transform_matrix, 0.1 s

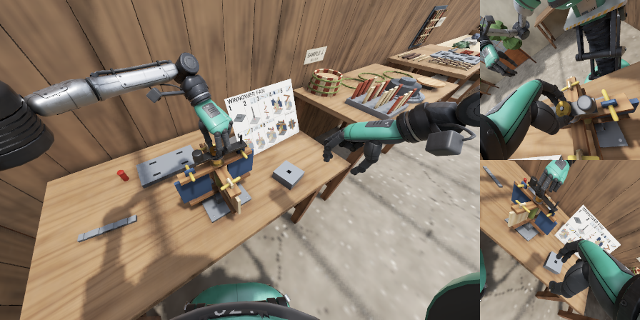R 382 -281 291, 0 1 -100, 76 64 0, 50, tips 15 14 124, 24 79 125, 6 79 125, -10 40 66, -22 39 59. L 486 45 259, 0 0 -100, 72 69 0, 25, tips 17 -26 124, 26 -67 125, 6 -65 124, -10 -43 56, -22 -42 51. Base. Head -3 41. Camera 123 -5 591, 68 -4 -73, -6 -100 1
right matrix: -0.645 0.765 -0.001 0.382 0.765 0.645 0.006 -0.281 0.005 0.003 -1.000 0.291; gripper: 0.050; thumb: 0.015 0.014 0.124; index: 0.024 0.079 0.125; middle: 0.006 0.079 0.125; ring: -0.010 0.040 0.066; little: -0.022 0.039 0.059
left matrix: -0.695 0.719 -0.003 0.486 0.719 0.695 0.000 0.045 0.002 -0.002 -1.000 0.259; gripper: 0.025; thumb: 0.017 -0.026 0.124; index: 0.026 -0.067 0.125; middle: 0.006 -0.065 0.124; ring: -0.010 -0.043 0.056; little: -0.022 -0.042 0.051
base: 0.000 0.000 0.000
head: -0.059 0.724

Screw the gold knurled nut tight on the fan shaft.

right matrix: -0.645 0.765 0.000 0.381 0.765 0.645 0.005 -0.281 0.004 0.003 -1.000 0.291; little: -0.021 0.039 0.059
left matrix: -0.588 0.809 -0.003 0.486 0.809 0.588 0.001 0.046 0.003 -0.002 -1.000 0.259; gripper: 0.010; thumb: 0.020 -0.066 0.105; index: 0.021 -0.042 0.116; middle: 0.006 -0.049 0.117; ring: -0.010 -0.043 0.055
